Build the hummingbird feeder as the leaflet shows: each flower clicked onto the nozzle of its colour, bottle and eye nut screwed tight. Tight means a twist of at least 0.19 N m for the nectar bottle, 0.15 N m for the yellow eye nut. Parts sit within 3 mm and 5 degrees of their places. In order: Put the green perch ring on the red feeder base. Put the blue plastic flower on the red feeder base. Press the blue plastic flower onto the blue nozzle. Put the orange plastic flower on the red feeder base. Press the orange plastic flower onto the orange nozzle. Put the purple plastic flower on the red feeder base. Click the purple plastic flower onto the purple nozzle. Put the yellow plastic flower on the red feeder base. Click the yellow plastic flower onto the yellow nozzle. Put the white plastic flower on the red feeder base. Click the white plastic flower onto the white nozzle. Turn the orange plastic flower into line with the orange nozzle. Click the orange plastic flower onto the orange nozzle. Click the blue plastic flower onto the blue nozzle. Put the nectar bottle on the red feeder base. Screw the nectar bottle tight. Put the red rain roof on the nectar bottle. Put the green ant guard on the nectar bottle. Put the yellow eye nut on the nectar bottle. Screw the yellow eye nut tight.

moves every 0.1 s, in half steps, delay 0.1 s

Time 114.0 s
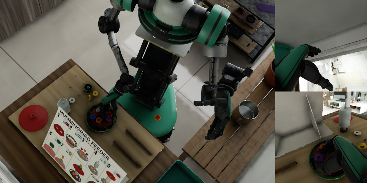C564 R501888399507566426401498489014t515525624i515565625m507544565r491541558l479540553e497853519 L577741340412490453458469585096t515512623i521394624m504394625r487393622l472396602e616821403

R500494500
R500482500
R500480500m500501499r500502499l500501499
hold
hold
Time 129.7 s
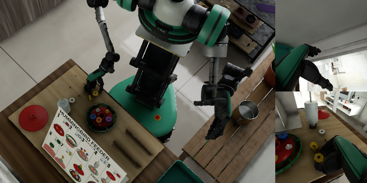C564 R482898438508582444401500486018t515524624i515569626m507543574r490540566l479539559e480838548 L577741340412490453458469585096t515512623i521394624m504394625r487393622l472396602e616821403

Rt500504500i500494500
Rt500502500i500496499
Rt501508498i502491497m500500499r500500499l500500499
Rt502515496i503485495m500500497r500500497l500500497
R500488500t502518495i503484495l501500497
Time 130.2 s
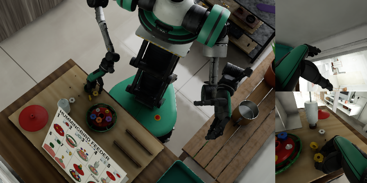C564 R482898438508582444401500486015t515525624i516566625m507544573r490540565l479539558e480838548 L577741340412490453458469585096t515512623i521394624m504394625r487393622l472396602e616821403

R500466500t502518495i502484495m500500497r500500497
R505444492m500500497r500500497l501501498e486492497
R512430477500504502500i502483495m500500497l501500498e494506481
R524440456500508502500m500500497r500500497l500500498e516532457
R541468434500512500500m500500497l500500498e545558430
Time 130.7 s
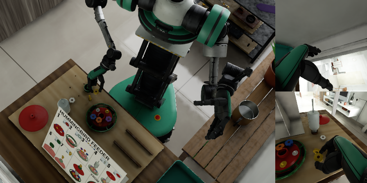C564 R483886435507582444401499488014t515526624i516566625m507544568r490540561l479539555e479837547 L577741340412490453458469585096t515512623i521394624m504394625r487393622l472396602e616821403

R550492421500514500500m500500497r500501497l500500498e561566410
R555500415500516500500e566558402
R550500421500514500500m500501497r500501498l500501498e562542406
R541498436500512500500e550526423
R528498457500508500500
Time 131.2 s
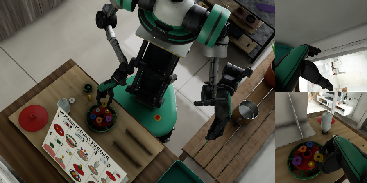C564 R496884414499583444400500501014t515526624i516566625m507545563r490541557l479540552e495852521 L577741340412490453458469585096t515512623i521394624m504394625r487393622l472396602e616820403

R514500479r499501499l500501499
hold
hold
Rr500502499l500501500
R500506502
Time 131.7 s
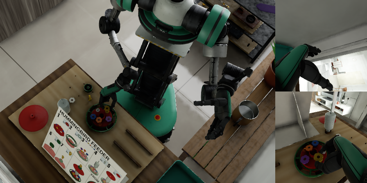C564 R498884411498583444400500503014t515526624i516566625m507545563r490542556l478542551e497853518 L577741340412490453458469585096t515512623i521394624m504394625r487393622l472396602e616821403

R502518502502500500500
R502526502
R500526502
R500520502
R500510500
